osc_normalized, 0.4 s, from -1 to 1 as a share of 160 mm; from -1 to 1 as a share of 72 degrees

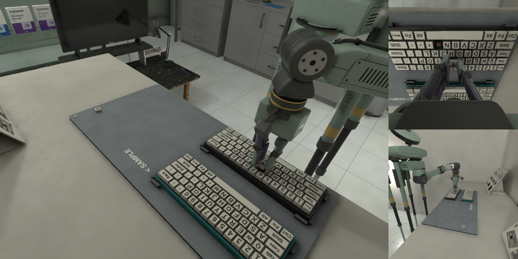R 567 153 67, 0 0 -100, -14 99 0, 15. Camera 949 334 440, -51 -59 -62, -79 60 8

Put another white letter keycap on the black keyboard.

[-0.007, 0.006, -0.059, 0.000, 0.000, 0.000, 0.78]
